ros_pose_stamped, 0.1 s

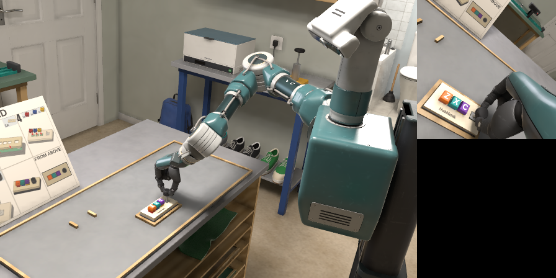R 493 -124 67, 2 0 -100, 97 -26 2, 8, tips 15 28 124, 16 58 126, 6 45 63, -11 43 56, -22 42 51. Base. Camera 90 878 762, 25 -87 -43, -95 -31 8
pose: {position: {x: 0.4926, y: -0.1239, z: 0.0674}, orientation: {x: 0.794, y: 0.608, z: 0.005, w: 0.006}}
gripper: {position: 0.0081}
thumb: {thumb_x: 0.0152, thumb_y: 0.0284, thumb_z: 0.1241}
index: {index_x: 0.0158, index_y: 0.0581, index_z: 0.1256}
middle: {middle_x: 0.0063, middle_y: 0.0448, middle_z: 0.0628}
ring: {ring_x: -0.0105, ring_y: 0.0427, ring_z: 0.0560}
little: {little_x: -0.0220, little_y: 0.0416, little_z: 0.0513}
base: {forward: 0.0000, left: 0.0000, turn_left: 0.000}

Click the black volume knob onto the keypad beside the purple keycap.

pose: {position: {x: 0.4922, y: -0.1231, z: 0.0633}, orientation: {x: 0.793, y: 0.609, z: 0.003, w: 0.007}}
gripper: {position: 0.0000}
thumb: {thumb_x: 0.0161, thumb_y: 0.0375, thumb_z: 0.1219}
index: {index_x: 0.0172, index_y: 0.0489, index_z: 0.1227}
middle: {middle_x: 0.0062, middle_y: 0.0449, middle_z: 0.0633}
ring: {ring_x: -0.0103, ring_y: 0.0426, ring_z: 0.0561}
little: {little_x: -0.0214, little_y: 0.0410, little_z: 0.0514}
base: {forward: 0.0000, left: -0.0001, turn_left: 0.000}
